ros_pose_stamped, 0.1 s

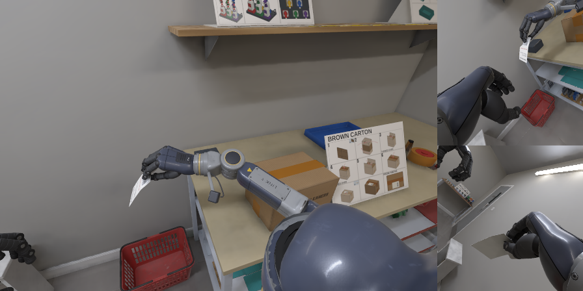R 537 -244 279, 67 46 -59, 32 54 78, 0, tips 15 42 124, 21 54 125, 4 54 125, -12 49 121, -28 52 109. L 469 49 287, 10 -30 -95, -59 75 -30, 35, tips 15 -20 124, 21 -69 125, 4 -70 125, -13 -74 122, -28 -67 109. Base. Head -46 33. Camera 95 -66 663, 58 -61 -54, -72 -69 0
right_pose: {position: {x: 0.5370, y: -0.2439, z: 0.2788}, orientation: {x: 0.305, y: 0.838, z: 0.368, w: 0.263}}
right_gripper: {position: 0.0000}
right_thumb: {thumb_x: 0.0152, thumb_y: 0.0424, thumb_z: 0.1242}
right_index: {index_x: 0.0211, index_y: 0.0538, index_z: 0.1252}
right_middle: {middle_x: 0.0038, middle_y: 0.0539, middle_z: 0.1247}
right_ring: {ring_x: -0.0121, ring_y: 0.0491, ring_z: 0.1209}
right_little: {little_x: -0.0276, little_y: 0.0516, little_z: 0.1092}
left_pose: {position: {x: 0.4690, y: 0.0491, z: 0.2865}, orientation: {x: -0.315, y: 0.935, z: -0.163, w: 0.001}}
left_gripper: {position: 0.0346}
left_thumb: {thumb_x: 0.0153, thumb_y: -0.0198, thumb_z: 0.1243}
left_index: {index_x: 0.0205, index_y: -0.0686, index_z: 0.1254}
left_middle: {middle_x: 0.0044, middle_y: -0.0701, middle_z: 0.1250}
left_ring: {ring_x: -0.0125, ring_y: -0.0737, ring_z: 0.1220}
left_little: {little_x: -0.0275, little_y: -0.0671, little_z: 0.1094}
base: {forward: 0.0000, left: 0.0000, turn_left: 0.000}
head: {pan: -0.806, tilt: 0.573}

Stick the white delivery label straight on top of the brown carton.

right_pose: {position: {x: 0.5246, y: -0.2012, z: 0.2881}, orientation: {x: 0.226, y: 0.865, z: 0.386, w: 0.230}}
right_gripper: {position: 0.0005}
right_thumb: {thumb_x: 0.0146, thumb_y: 0.0496, thumb_z: 0.1217}
right_index: {index_x: 0.0206, index_y: 0.0482, index_z: 0.1232}
right_middle: {middle_x: 0.0040, middle_y: 0.0519, middle_z: 0.1238}
right_ring: {ring_x: -0.0127, ring_y: 0.0493, ring_z: 0.1211}
right_little: {little_x: -0.0276, little_y: 0.0512, little_z: 0.1092}
left_pose: {position: {x: 0.4690, y: 0.0507, z: 0.2866}, orientation: {x: -0.316, y: 0.935, z: -0.164, w: 0.001}}
left_gripper: {position: 0.0269}
left_thumb: {thumb_x: 0.0153, thumb_y: -0.0238, thumb_z: 0.1243}
left_index: {index_x: 0.0205, index_y: -0.0636, index_z: 0.1254}
left_middle: {middle_x: 0.0044, middle_y: -0.0661, middle_z: 0.1250}
left_ring: {ring_x: -0.0125, ring_y: -0.0677, ring_z: 0.1220}
left_little: {little_x: -0.0275, little_y: -0.0621, little_z: 0.1094}
head: {pan: -0.805, tilt: 0.573}
